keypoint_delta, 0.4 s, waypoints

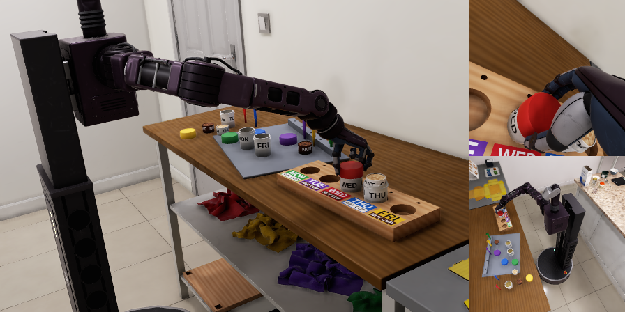R 241 464 1133, 1 100 1, 98 -2 21, 51, tips 12 5 104, 21 68 105, 5 70 105, -9 36 47, -18 35 43. Base. Camera 549, -3 34 94, 100 9 0

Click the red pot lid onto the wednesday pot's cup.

R500516499511499503483501496t503537492i497481497m500481495r500500500l500500500 B500500500
